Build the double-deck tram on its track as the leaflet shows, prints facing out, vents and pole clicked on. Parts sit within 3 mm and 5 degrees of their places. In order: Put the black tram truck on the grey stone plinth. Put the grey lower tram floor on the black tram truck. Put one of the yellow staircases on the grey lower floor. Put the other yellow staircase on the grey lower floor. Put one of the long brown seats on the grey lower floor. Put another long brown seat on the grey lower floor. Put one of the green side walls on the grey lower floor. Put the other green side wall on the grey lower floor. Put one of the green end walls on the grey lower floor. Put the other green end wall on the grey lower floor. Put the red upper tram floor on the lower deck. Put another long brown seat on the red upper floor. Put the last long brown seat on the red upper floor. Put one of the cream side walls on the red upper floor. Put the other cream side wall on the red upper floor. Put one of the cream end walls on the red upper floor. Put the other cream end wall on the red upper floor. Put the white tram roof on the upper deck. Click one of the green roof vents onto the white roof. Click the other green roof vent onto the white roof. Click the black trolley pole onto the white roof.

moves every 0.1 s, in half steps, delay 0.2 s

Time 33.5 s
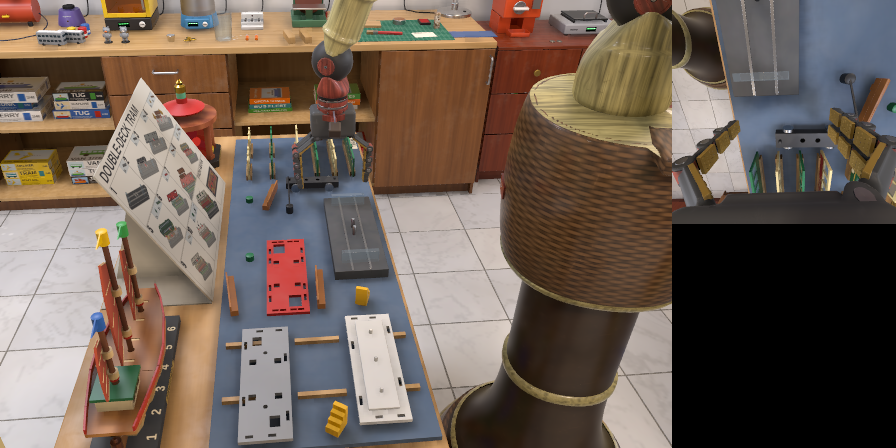C535 R498675537501600500400501491132e540511521

R500464498500500500460
R500440500500500502460
R502430500500500500460
R502446502500496500500
R500472502500488498500
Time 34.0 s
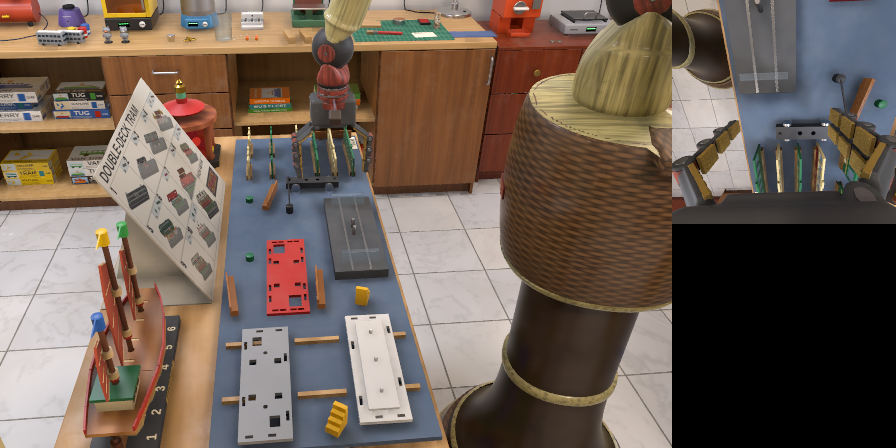C535 R498667537500600500400500491132e543506520

R494492506500472498460
R486496511500456500460
R484498513500438500460
R483496515500424500460
R483496517500416500460
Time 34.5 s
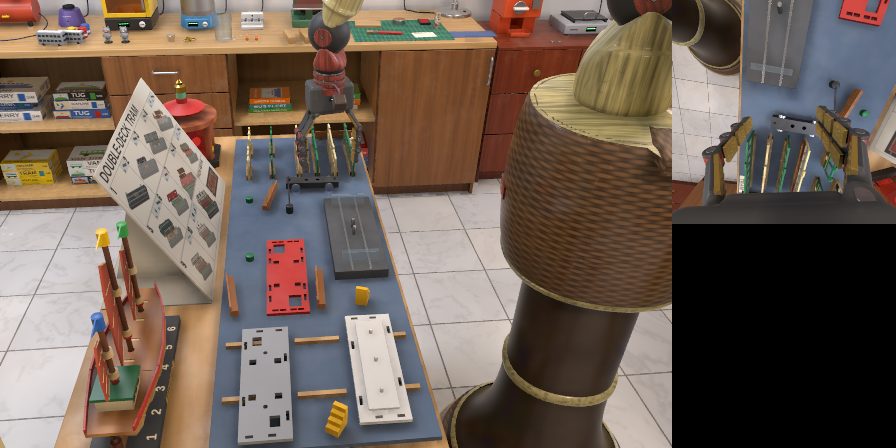C535 R496662538501600500404501472101e546502520

R481496519498414500460
R479498519498414500463
R479498517500416502500
R481498515500422502500
R486496513500430500500
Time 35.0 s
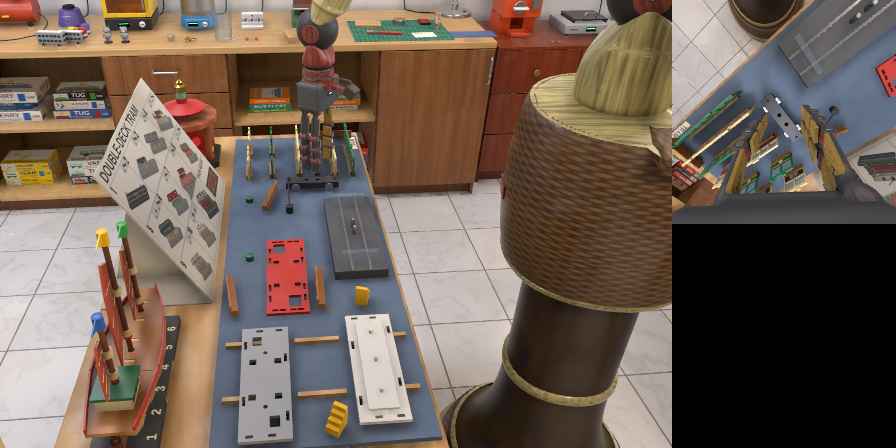C535 R490662543501600500456500410051e543504522

R488496510500446500500
R492496506500464502500
R498498504500482502500
R500502502500494500500
R502518500
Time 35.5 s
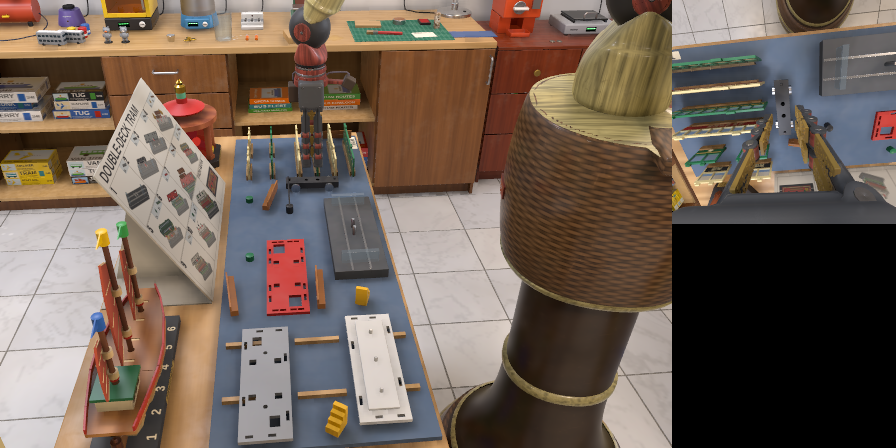C535 R486662545501600500503500400037e542506523

R502532498
R502534498
R504524500
R502512500
R502502500
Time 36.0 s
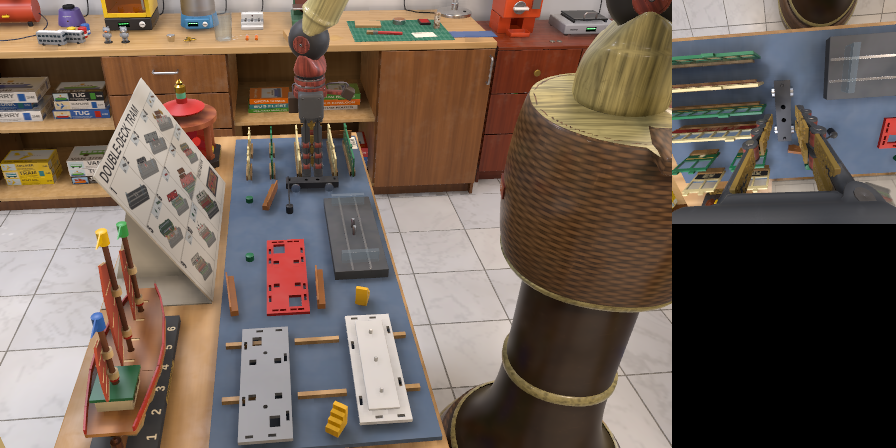C535 R486669546501600500506499400037e540511525

hold
R502498500
hold
hold
hold
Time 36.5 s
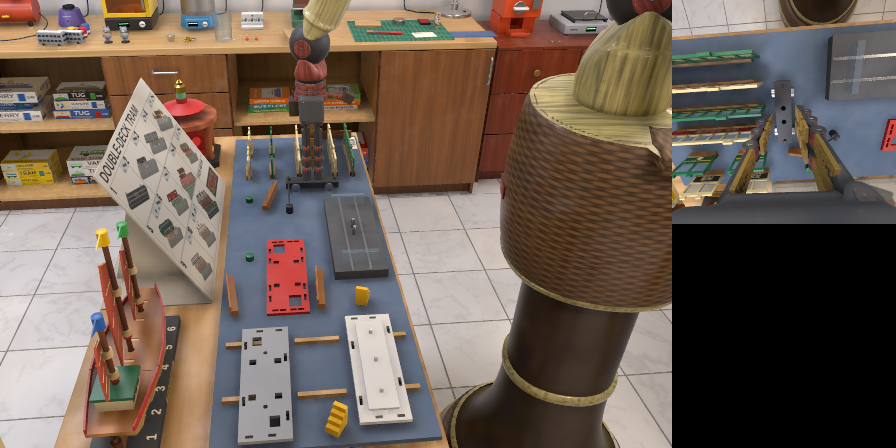C535 R486670546501600500506500400037e539512525

hold
hold
hold
R504496498
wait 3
R504502500
R504510500
R504522500
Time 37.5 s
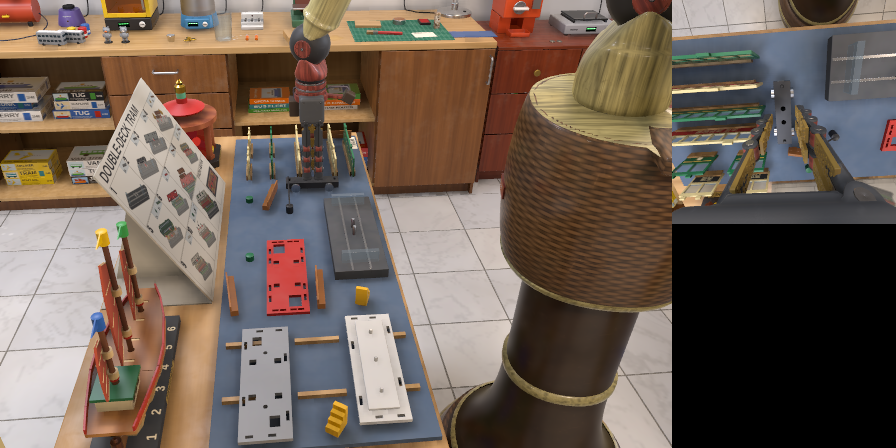C535 R486670546501600500506500400037e539512525

R502528500
R502524500
R502514500500500500478
R502504500
hold
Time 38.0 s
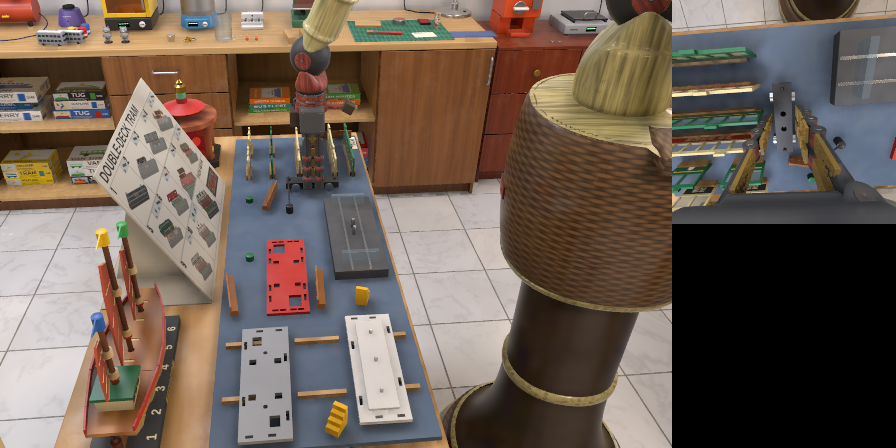C535 R487677546501600500506500400037e537517526

hold
hold
R502498500
hold
hold
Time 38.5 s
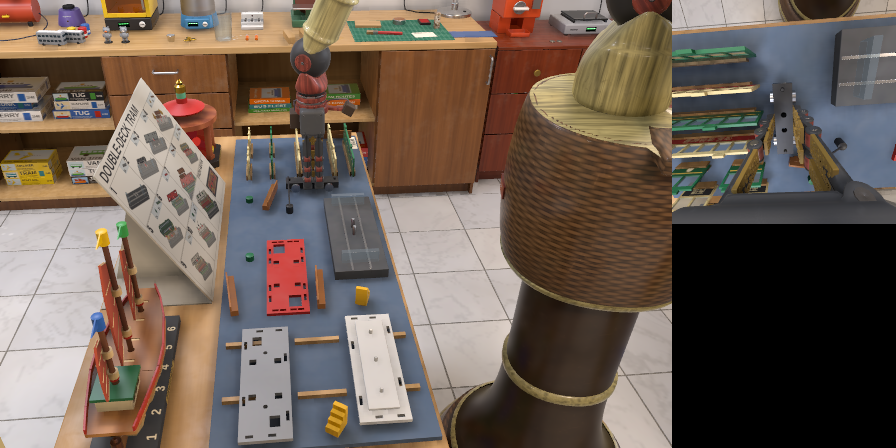C535 R487677546501600500506500400028e537517526

R502484500
R502466500
R500436500
R504416498
R504410494500504500500
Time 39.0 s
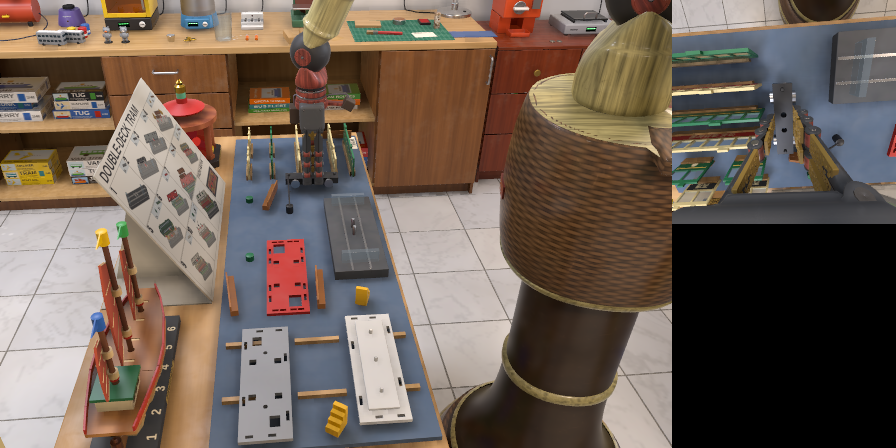C535 R487674546501600500506500400027e538515525

R507422486500510500500
R513450469500526500500
R520476449500542500500
R531494429500562498500
R539496412500574500500
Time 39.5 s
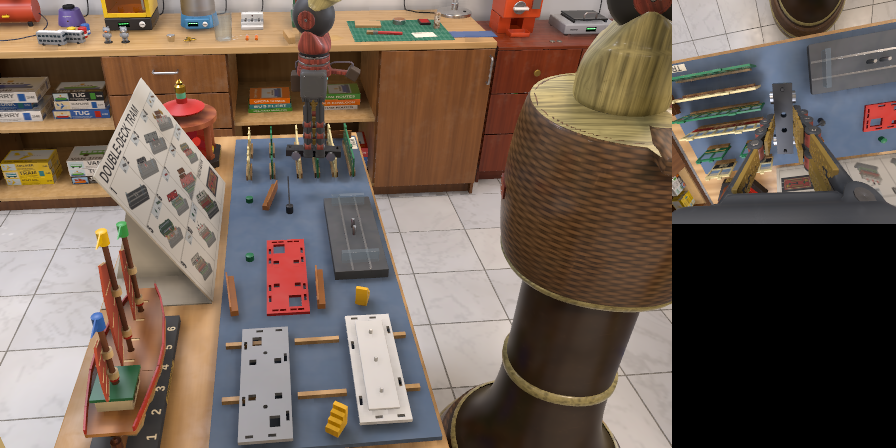C535 R489655541500600500492500400027e545500521

R544496404500582500500
R544494402498584500500
R544496402498584500500
R542498406498584500500
R540500410498580500500
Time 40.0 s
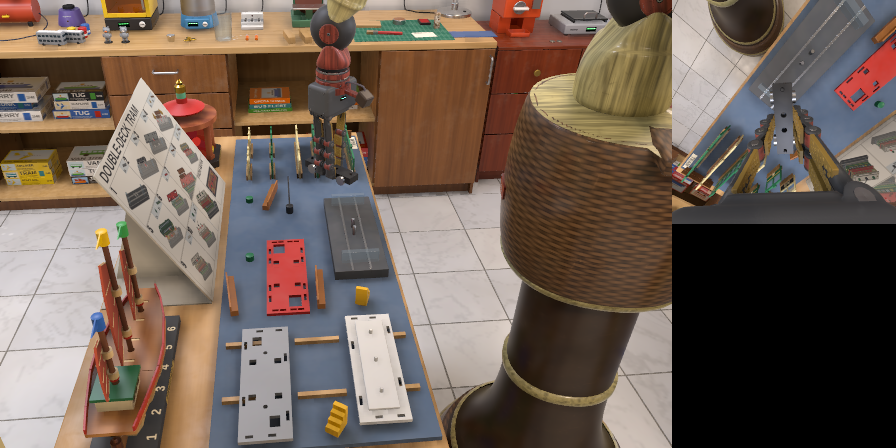C535 R498655517500600501429501429027e549494508

R539504418496574500500
R530520437498558500500
R522534457498542498500
R511534478498524500500
R506524494
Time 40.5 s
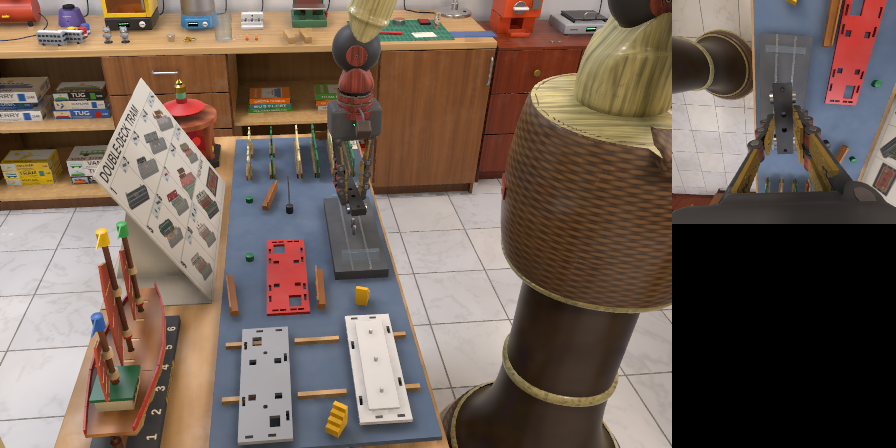C535 R507658496501600501401501485027e551492495

R504512500
hold
R504498502500500500500
hold
R502498502
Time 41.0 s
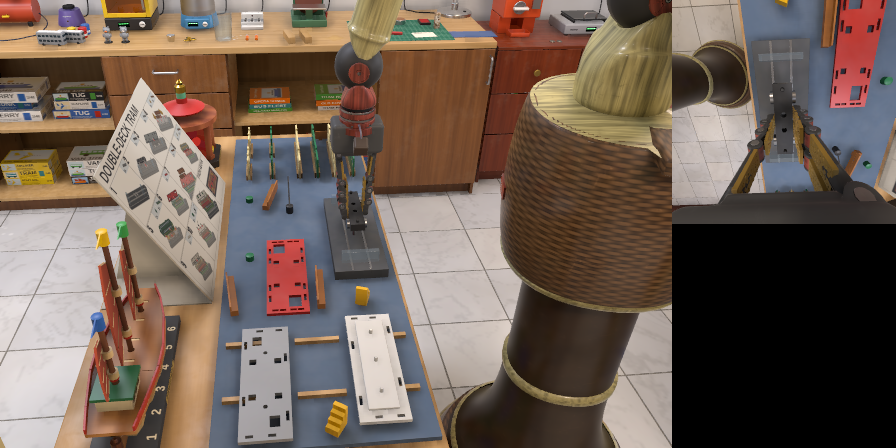C535 R508663494500600500400500492027e548496493

hold
hold
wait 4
R502496504
hold
hold
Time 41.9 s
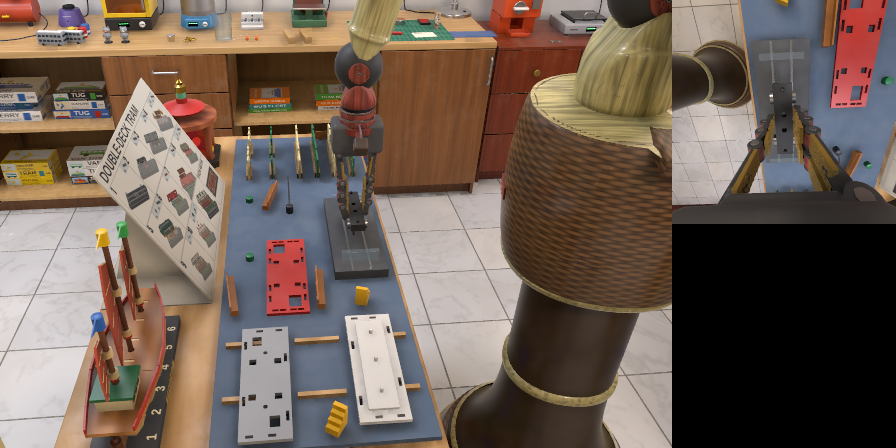C535 R508663494501600500400501492027e547497493

hold
R504504502
R504514502
R504520502
R500518502
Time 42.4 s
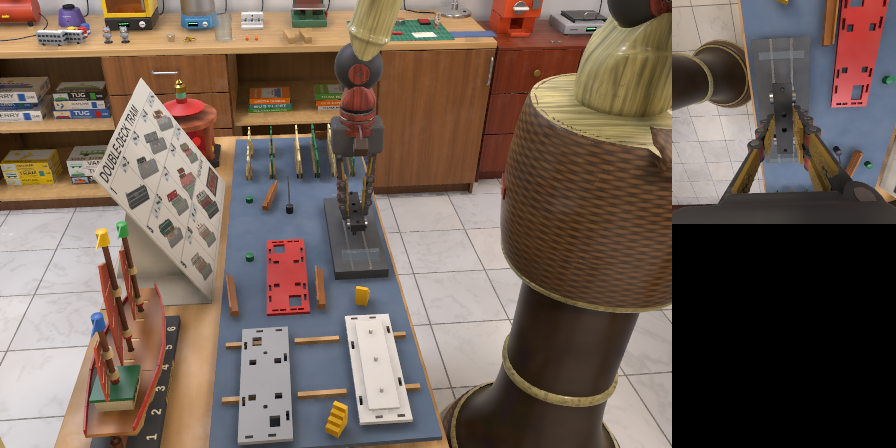C535 R508664494501600500400501492027e547497493

R500514502
R502512502
R504510502
R504510500
R502508500
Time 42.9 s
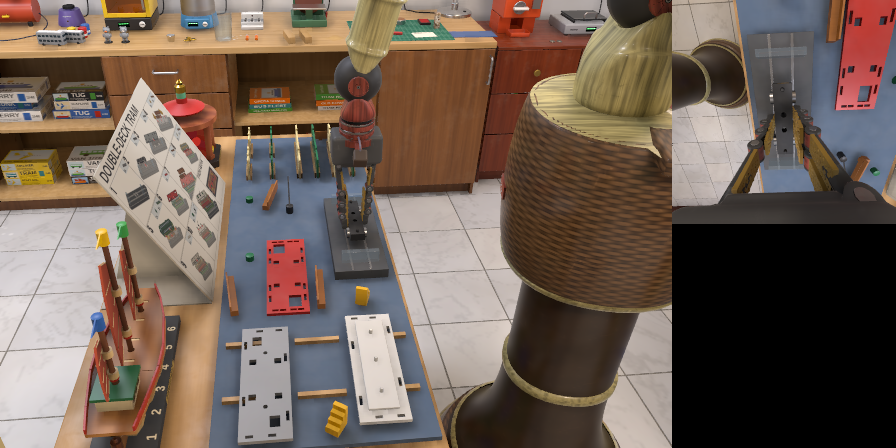C535 R508669495501600500400501492027e544501494

R502506500498500500500
hold
hold
hold
R502500502500500500511
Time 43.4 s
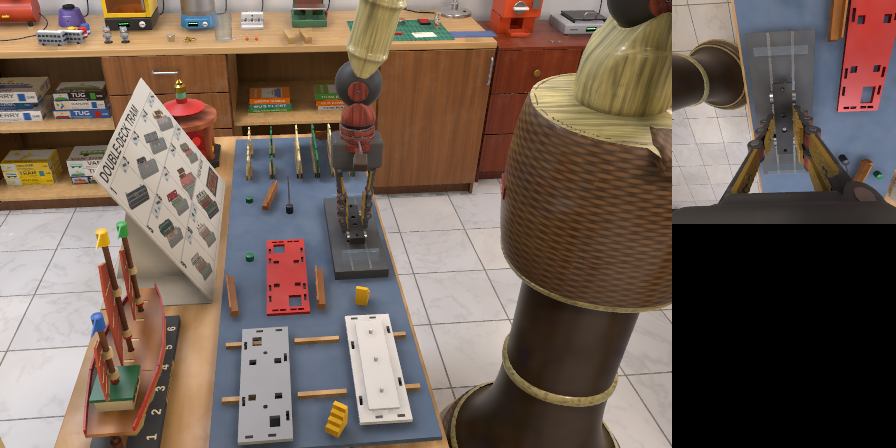C535 R508671494500600499400500492027e543503494

hold
hold
hold
hold
R502498500
hold
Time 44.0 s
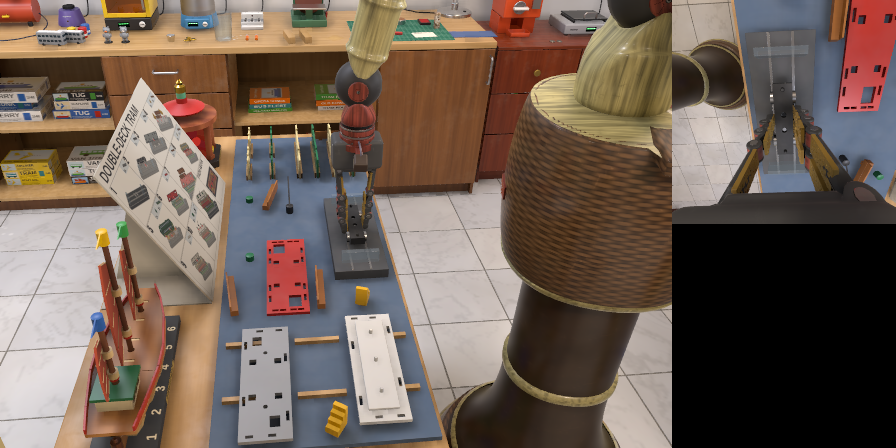C535 R508672494500600499400500492031e543503494

hold
R504486502
R502470502
R500450496
R497436486
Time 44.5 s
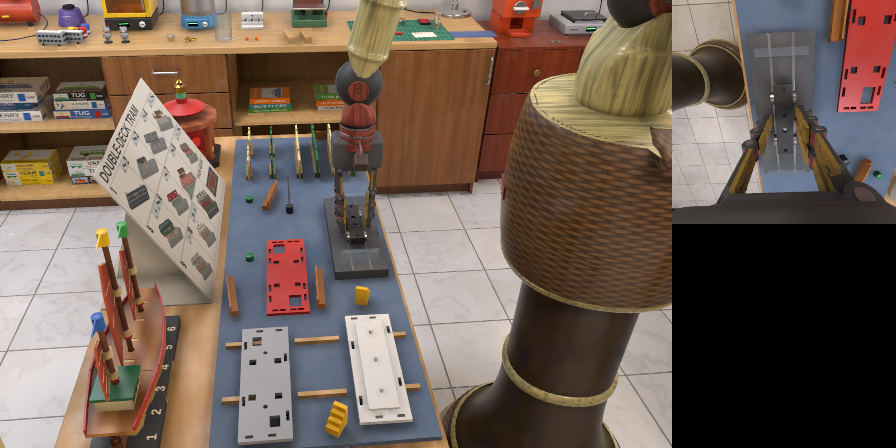C535 R508670494500600499400500492038e543503494

R486440463500500500540
R475466431500500500540
R464490401500500498540
R455498384500500498540
R453498376498500500540
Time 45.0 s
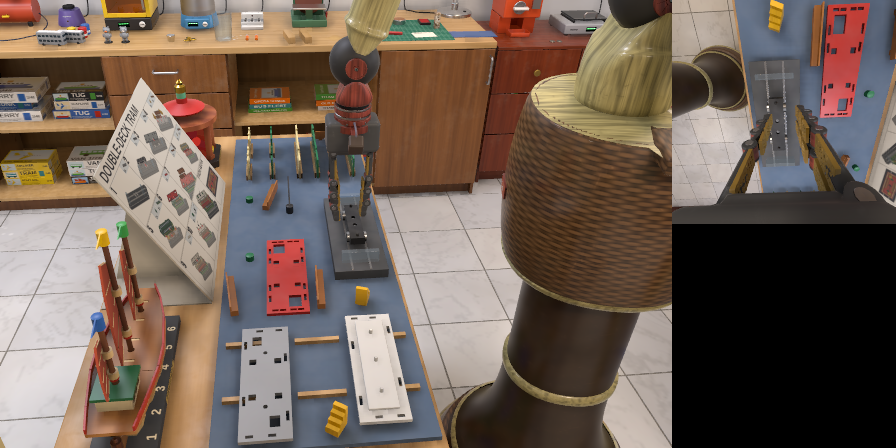C535 R504659483500600500400500492038e549494488

R457498374498500502540
R457496374498500502540
R457496374498500502540
R455498374498500500540
R453498374496500500540
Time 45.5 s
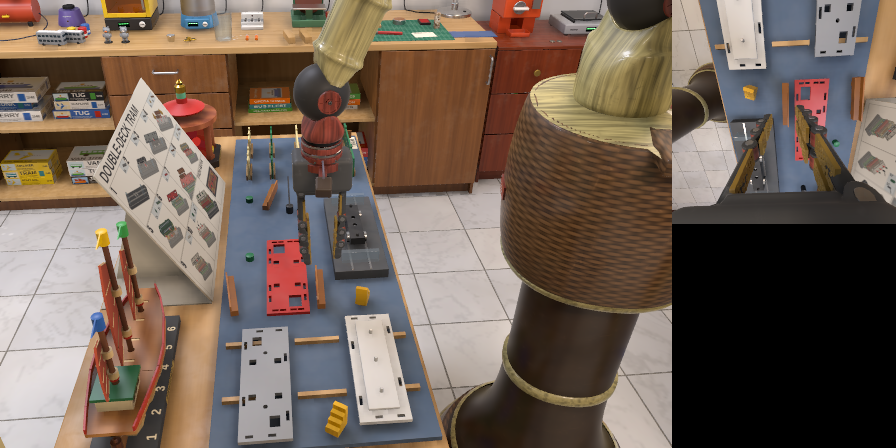C535 R491659450500600501400500492038e545500469

R453506374496500502540
R455520374498500502535
R459540382
R462560393
R471562419
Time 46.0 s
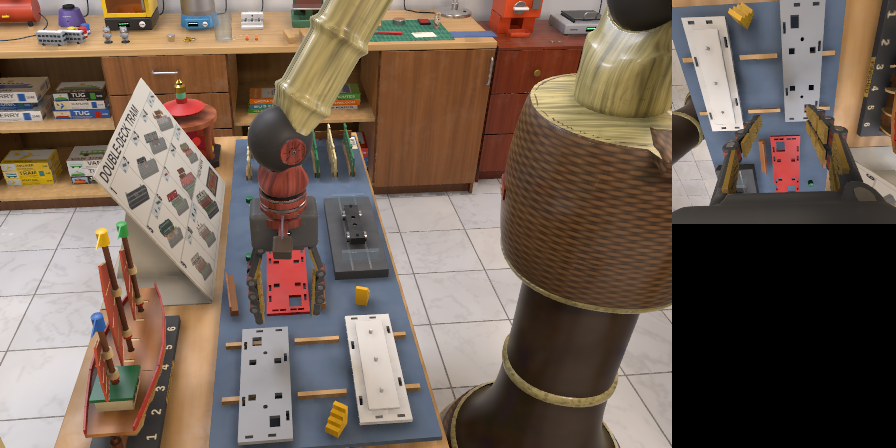C535 R478662416500600501400500492077e541512450

R482546449
R491522476
R500506496
R502500502
hold
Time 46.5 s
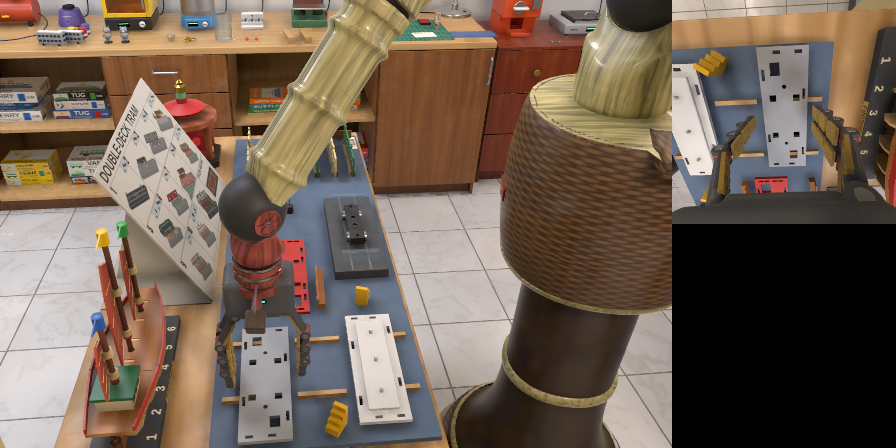C535 R471675400500600501400500492090e536530439

hold
hold
hold
hold
hold
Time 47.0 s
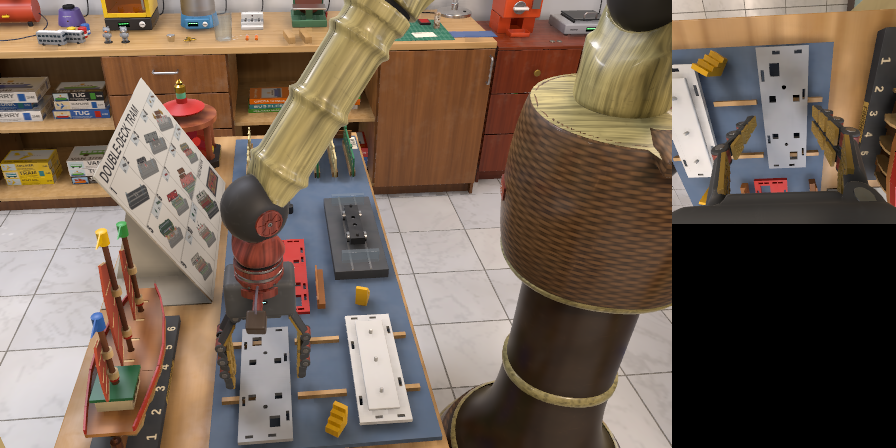C535 R471675400500600500400500492090e536530439

hold
R500502502
R498506502
R500508502500500498500
R500504502500500500471
R502502502500500500500
R506500502
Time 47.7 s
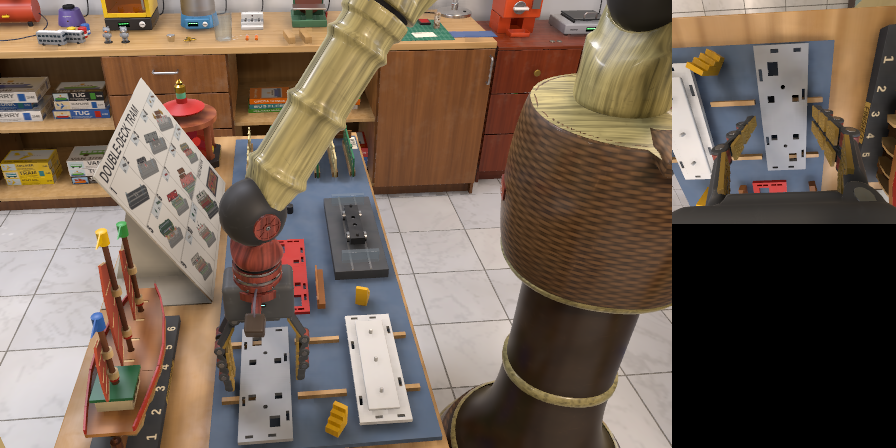C535 R471677400500600500400500492090e535532439

R504498502
hold
hold
hold
hold
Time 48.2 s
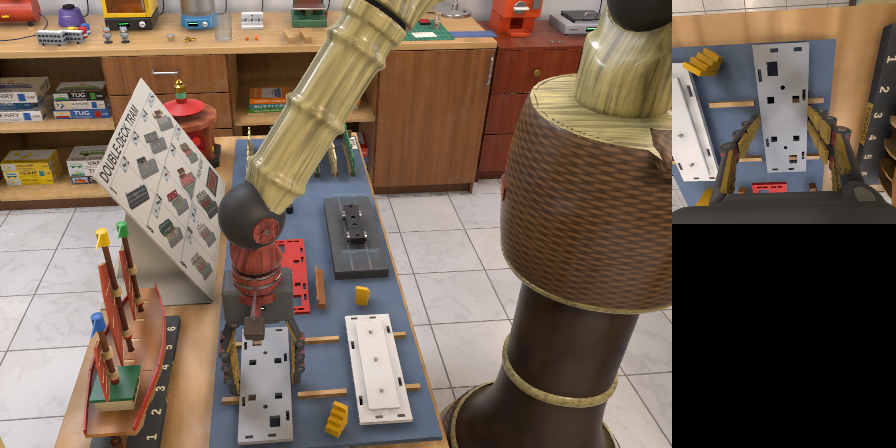C535 R471678400501600500400501492074e535533439

R502478502
R504458504
R507428514
R513414529
R522428559
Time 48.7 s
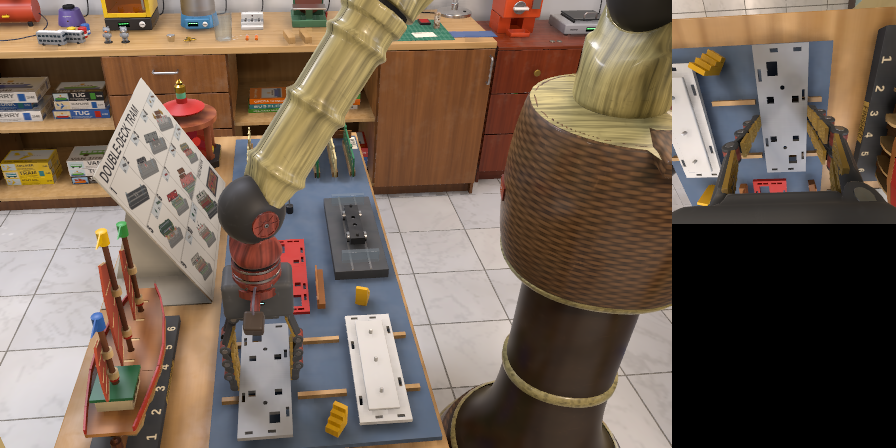C535 R471674400500600500400500492073e536530439

R536460589
R545486612
R547492624
R549496630
R551496630
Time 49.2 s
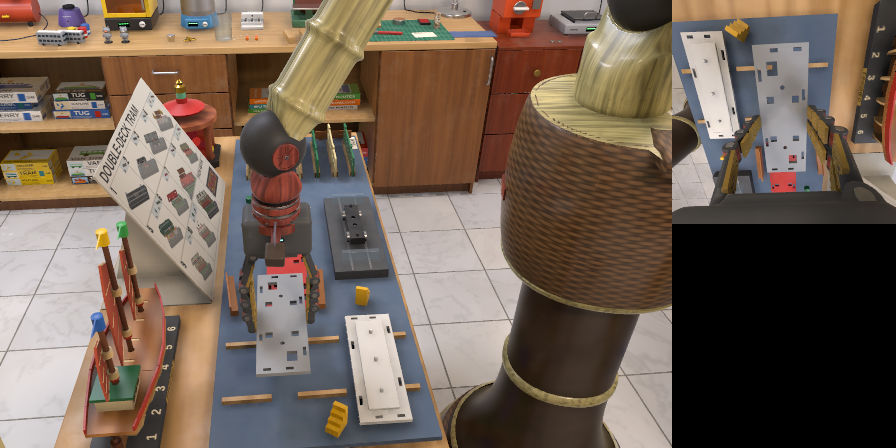C535 R478661418500600499400500492073e540512450

R551496628
R551496628
R551496628
R551496630
R549496630502500500500
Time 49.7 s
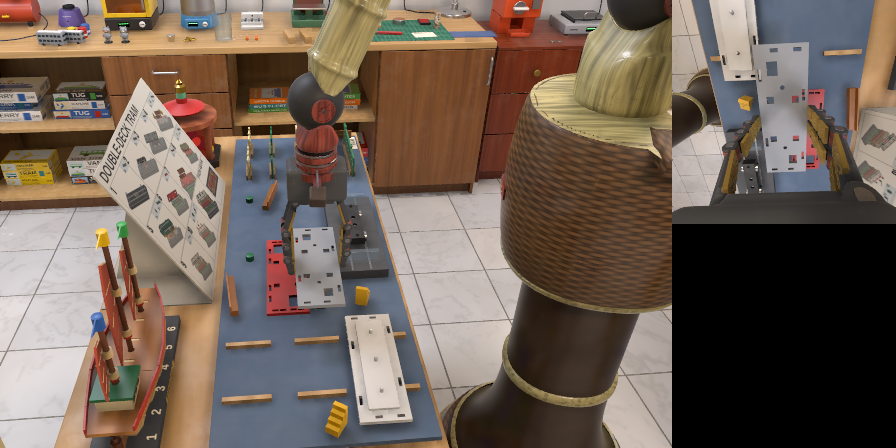C535 R491661452500600499400500492073e544501468

R549498628
R545496618
R542496602
R527496571
R516498541
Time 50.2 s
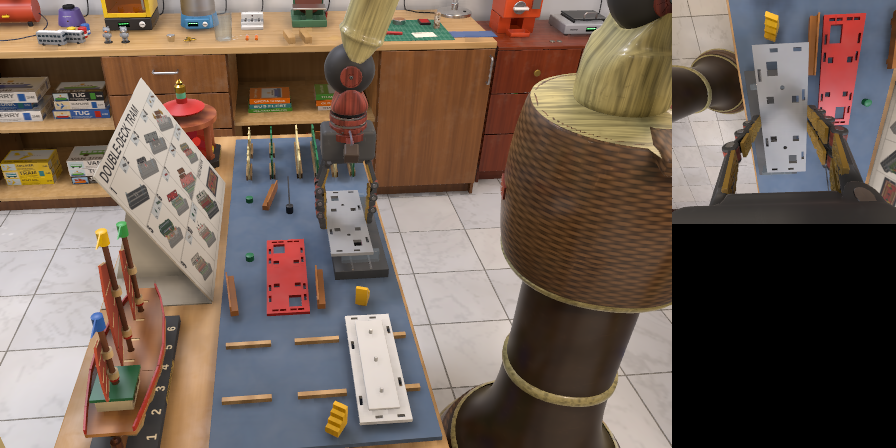C535 R503661482500600499400500492073e548496488

R507500518
R504502504
R502502500
R502500502
hold
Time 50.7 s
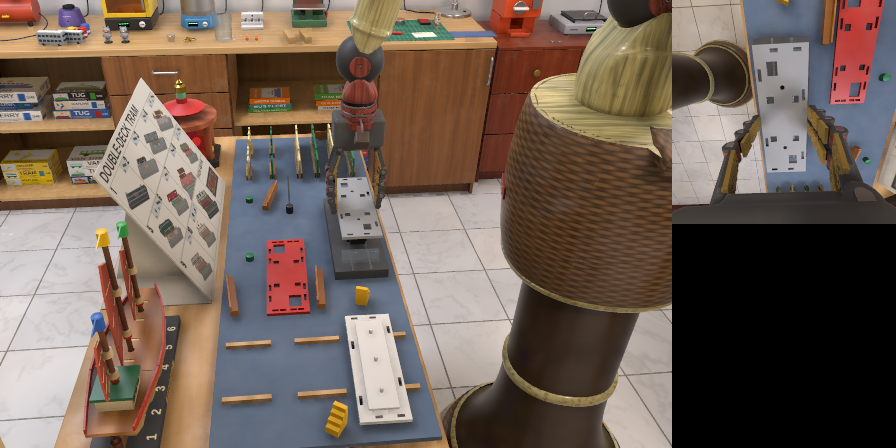C535 R508661495500600500400500492073e549495494

R502498502
hold
hold
hold
R504504510
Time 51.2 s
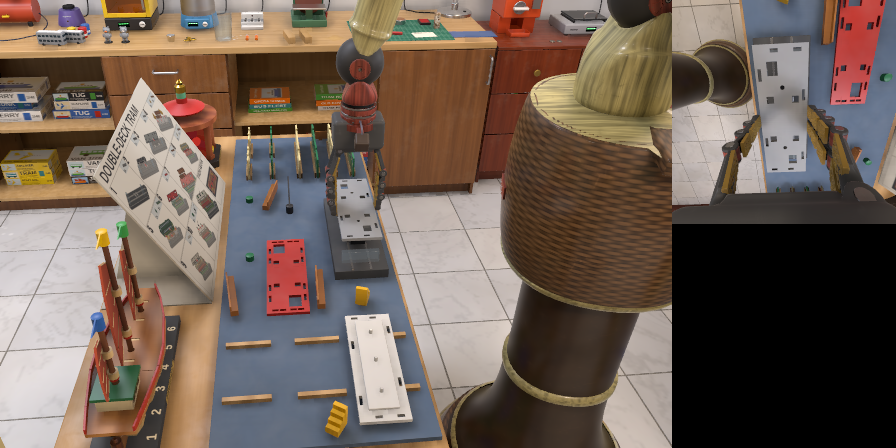C535 R508662495500600500400500492073e549496494

R505512516
R505518514
R502518506
R502516502
R502510500
R502508500
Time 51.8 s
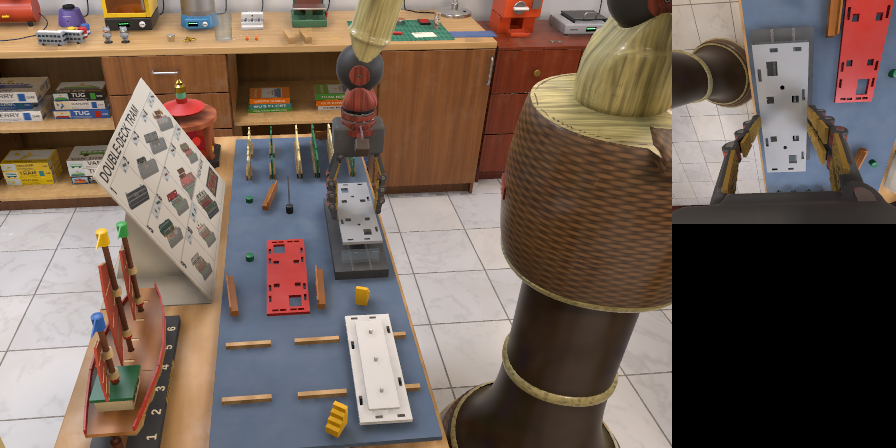C535 R509666497501600500400501492073e546499496

R504508502
R504510502
hold
hold
R504502502
